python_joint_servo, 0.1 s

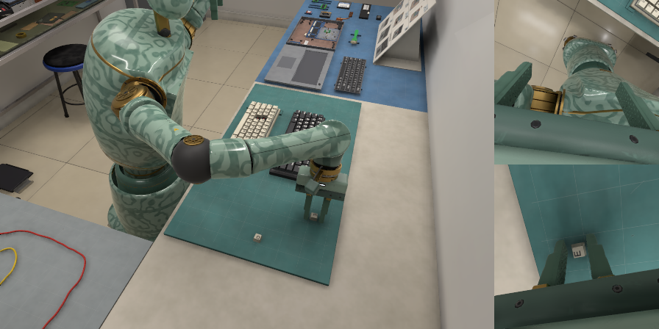R joints 129 53 -111 81 -128 117 -92, 607 -428 29, -5 -24 -97, -98 20 0, 26. L joints 156 43 -69 118 -89 146 -144, 301 176 292, 0 0 -100, 0 -100 0, 110. Torso joints 131. Base. Camera 479 -936 697, -5 71 -70, 100 7 0
right.servo_j([2.251, 0.922, -1.939, 1.406, -2.243, 2.036, -1.609])
right.gripper.move(0.026)
left.servo_j([2.727, 0.752, -1.211, 2.065, -1.553, 2.543, -2.507])
left.gripper.move(0.110)
torso.move(0.131)
base.move(0.000, 0.000, 0.000)

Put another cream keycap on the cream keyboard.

right.servo_j([2.253, 0.922, -1.939, 1.407, -2.243, 2.037, -1.609])
right.gripper.move(0.012)
